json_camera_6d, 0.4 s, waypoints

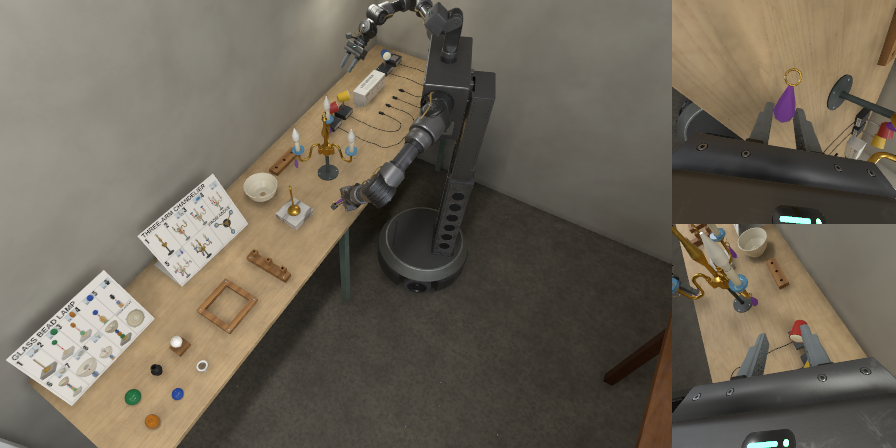R 51 -793 2319, -51 80 31, -65 -60 47, 46. L 39 -112 2188, -19 4 98, -26 -96 -1, 29. Base. Camera 1752, -4 -59 -80
{"right": {"position": [0.051, -0.793, 2.319], "rotation": [-0.558, -0.038, -0.829, -0.651, -0.598, 0.466], "gripper": 0.046}, "left": {"position": [0.039, -0.112, 2.188], "rotation": [-0.946, 0.261, -0.193, -0.265, -0.964, -0.009], "gripper": 0.029}, "base": [0.000, 0.000, 0.000]}

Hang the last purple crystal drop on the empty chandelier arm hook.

{"right": {"position": [0.051, -0.793, 2.320], "rotation": [-0.558, -0.037, -0.829, -0.653, -0.597, 0.466], "gripper": 0.046}, "left": {"position": [0.085, -0.173, 2.196], "rotation": [-0.921, -0.122, -0.369, 0.153, -0.987, -0.057], "gripper": 0.024}, "base": [0.000, 0.000, 0.000]}
